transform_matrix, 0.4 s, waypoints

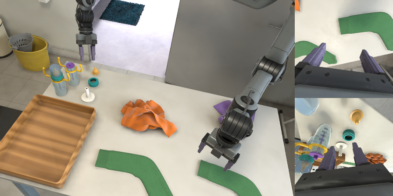R 386 -499 125, 34 36 -87, -88 45 -17, 46. L 473 275 184, 0 0 -100, 0 100 0, 94. Base. Camera 957 283 926, -54 -36 -76, -63 77 9
right matrix: -0.329 -0.879 0.345 0.386 -0.821 0.447 0.356 -0.499 -0.467 -0.166 -0.869 0.125; gripper: 0.046
left matrix: -1.000 0.000 0.000 0.473 0.000 1.000 0.000 0.275 0.000 0.000 -1.000 0.184; gripper: 0.094
base: 0.000 0.000 0.000

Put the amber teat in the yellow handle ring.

right matrix: -0.166 -0.981 0.097 0.354 -0.975 0.178 0.131 -0.495 -0.146 -0.073 -0.987 0.091
